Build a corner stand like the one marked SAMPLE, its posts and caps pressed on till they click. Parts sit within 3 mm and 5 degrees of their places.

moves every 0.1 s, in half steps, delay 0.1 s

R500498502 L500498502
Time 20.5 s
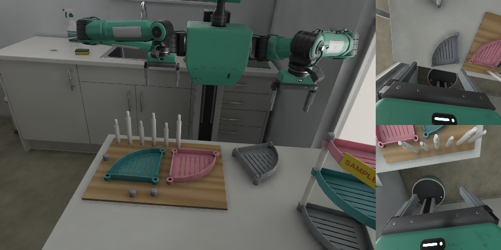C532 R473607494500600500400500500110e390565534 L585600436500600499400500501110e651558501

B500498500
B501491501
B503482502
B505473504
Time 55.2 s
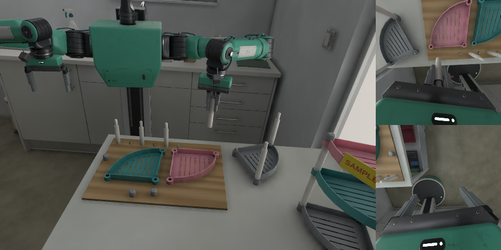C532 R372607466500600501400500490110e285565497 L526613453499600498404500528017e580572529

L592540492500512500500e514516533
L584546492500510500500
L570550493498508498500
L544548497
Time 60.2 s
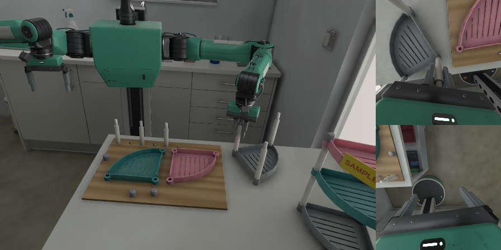C532 R372607466500600501400500490110e285565497 L551638450500600498408500539038e584580538

hold
hold
hold
L498476502
L498450502
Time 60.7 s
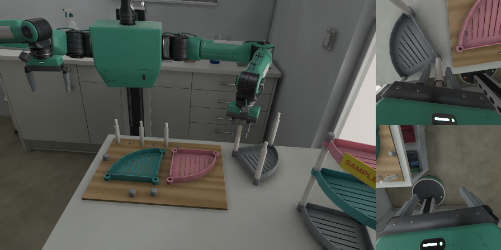C532 R372607466500600501400500490110e285565497 L551637450499600499408500539038e584580538

L498424502
L494408500500498500500
L479408491500488500500e488468475
L461422483500478500500
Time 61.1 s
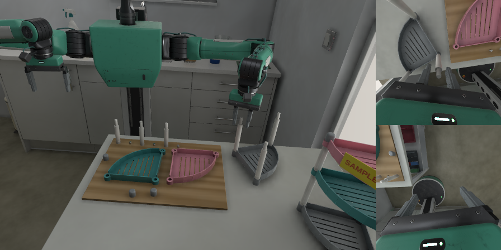C532 R372607466500600501400500490110e285565497 L551620449499600498407500537038e583575536

L448446475500470500500
L440470474500466500500
L438486474500464500500
L438494474500464500500
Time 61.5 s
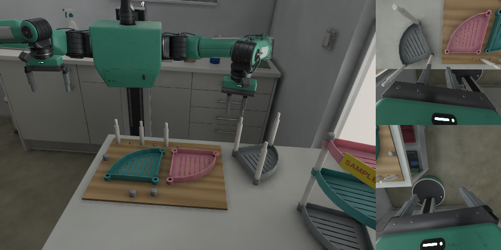C532 R372607466500600501400500490110e285565497 L539610444500600498401500515038e579571526

L438502474500464500500
L438506472500464500497e471486450
L438510472500464500500e469486450
L438510474500464500500e467490450
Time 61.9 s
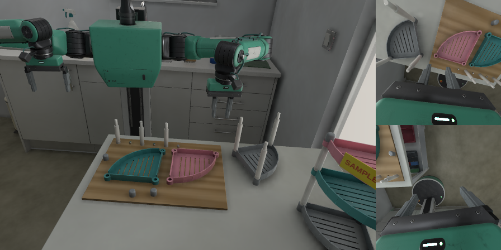C532 R372607466500600501400500490110e285565497 L528611438500600499400500490035e574569518

L438514474500464500500e465494450
L440516472500464500500
L440520474500462500500
L438520474498464502497
